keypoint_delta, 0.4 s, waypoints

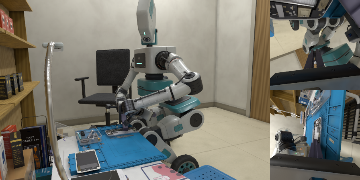R -61 354 998, 14 35 -93, -5 94 34, 0. L 90 316 1107, 48 37 79, -73 -33 60, 9. Camera 373, -1 16 99, 100 3 0

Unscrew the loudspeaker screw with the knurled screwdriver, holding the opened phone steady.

R500501500500502500500502500 L469419495481589446465580451
